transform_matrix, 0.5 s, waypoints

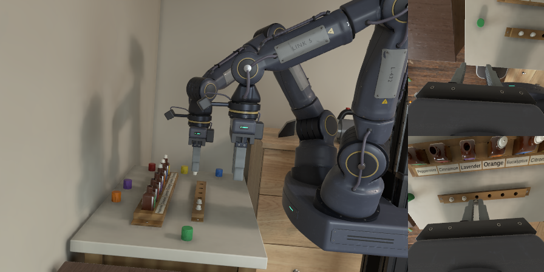R 460 23 109, 0 0 -100, -1 -100 0, 11. L 361 279 172, 0 0 -100, -1 -100 0, 46. Base. Camera 434 1077 383, 1 -99 -17, -100 -2 8
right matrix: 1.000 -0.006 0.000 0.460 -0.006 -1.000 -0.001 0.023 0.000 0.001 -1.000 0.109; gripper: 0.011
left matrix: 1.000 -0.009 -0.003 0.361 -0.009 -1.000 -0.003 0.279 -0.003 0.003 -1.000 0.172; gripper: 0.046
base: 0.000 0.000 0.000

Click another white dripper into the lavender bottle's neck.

right matrix: 1.000 -0.006 -0.002 0.560 -0.006 -1.000 -0.002 0.029 -0.002 0.002 -1.000 0.125; gripper: 0.000
left matrix: 1.000 -0.009 -0.003 0.362 -0.009 -1.000 -0.002 0.279 -0.003 0.002 -1.000 0.172
